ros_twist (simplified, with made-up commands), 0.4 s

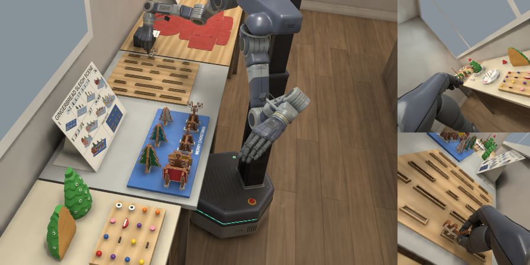R 416 -501 863, 0 0 -100, 38 93 0, 0, tips 15 38 124, 17 56 125, 6 44 70, -9 40 62, -21 40 56. L 234 696 1170, 39 27 -88, -73 -49 -48, 96, tips 15 12 123, 21 -106 124, 4 -106 125, -13 -107 122, -28 -104 102. Base. Camera 676 1622 2128, -20 -73 -66, -97 22 6

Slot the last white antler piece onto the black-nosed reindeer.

right_twist: {linear: {x: 0.000, y: 0.000, z: 0.071}, angular: {x: 0.00, y: 0.00, z: 0.00}}
right_gripper: {position: 0.000}
right_thumb: {thumb_x: 0.000, thumb_y: 0.000, thumb_z: 0.000}
right_index: {index_x: 0.000, index_y: 0.000, index_z: 0.000}
right_middle: {middle_x: 0.000, middle_y: 0.000, middle_z: 0.000}
right_ring: {ring_x: -0.002, ring_y: 0.002, ring_z: -0.006}
right_little: {little_x: 0.000, little_y: 0.003, little_z: -0.001}
left_twist: {linear: {x: 0.000, y: 0.000, z: 0.000}, angular: {x: 0.00, y: 0.00, z: 0.00}}
left_gripper: {position: 0.096}
left_thumb: {thumb_x: 0.000, thumb_y: 0.000, thumb_z: 0.000}
left_index: {index_x: 0.000, index_y: 0.000, index_z: 0.000}
left_middle: {middle_x: 0.000, middle_y: 0.000, middle_z: 0.000}
left_ring: {ring_x: 0.000, ring_y: 0.000, ring_z: 0.000}
left_little: {little_x: 0.000, little_y: 0.000, little_z: 0.000}
cmd_vel: {linear: {x: 0.000, y: 0.000}, angular: {z: 0.000}}
